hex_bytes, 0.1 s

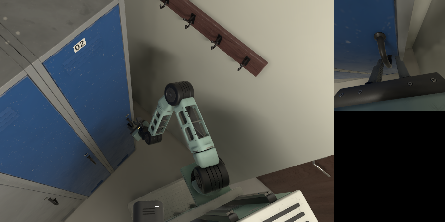R -68 1593 470, -53 71 47, 67 0 75, 33. Camera 2594, 8 94 34, 100 -8 0

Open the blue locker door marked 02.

800800800800800800FFF
